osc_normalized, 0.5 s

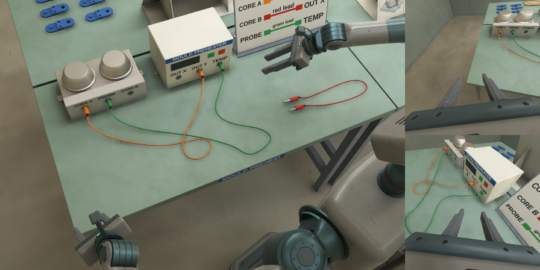R 630 -249 154, 54 42 -73, 64 -77 2, 51. L 496 544 164, 71 6 -70, 9 -100 0, 60. Base. Camera 36 545 1270, 39 -33 -86, -61 -79 3

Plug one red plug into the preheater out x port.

[-0.595, -0.369, -0.254, -0.018, 0.039, 0.501, 0.21, -0.001, -0.002, 0.002, 0.000, 0.000, 0.000, 0.06, 0.000, 0.000, 0.000]
